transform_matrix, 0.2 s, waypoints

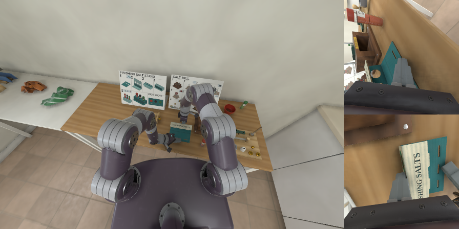R 474 -116 55, -11 -2 -99, -97 23 11, 0. L 347 -71 15, 15 -79 -60, -15 58 -80, 0. Base. Camera 11 -3 853, 57 -2 -82, -4 -100 0
right matrix: -0.231 -0.966 -0.112 0.474 -0.972 0.235 -0.017 -0.116 0.042 0.105 -0.994 0.055; gripper: 0.000
left matrix: -0.977 -0.149 0.154 0.347 -0.213 0.581 -0.786 -0.071 0.028 -0.800 -0.599 0.015; gripper: 0.000
base: 0.000 0.000 0.000

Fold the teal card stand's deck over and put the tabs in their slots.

right matrix: -0.230 -0.965 -0.127 0.466 -0.972 0.234 -0.023 -0.115 0.052 0.118 -0.992 0.038; gripper: 0.001
left matrix: -0.974 -0.166 0.152 0.346 -0.222 0.598 -0.770 -0.070 0.037 -0.784 -0.619 0.007; gripper: 0.001
